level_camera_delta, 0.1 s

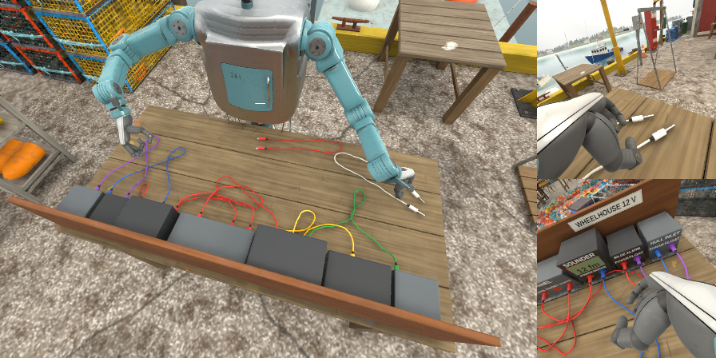R -457 690 554, 80 56 -21, -56 56 -61, 15, tips 17 26 106, 17 68 107, 7 44 74. L 478 789 410, 32 89 -32, -70 -1 -72, 14, tips 17 -26 106, 17 -68 107, 6 -43 74. Base. Camera 1672, -2 86 51, 100 3 0

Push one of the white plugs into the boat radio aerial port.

R500500500t500500500i500501500m500500500 L505508495500502500501t500501500i500499500m500500500 B500500500
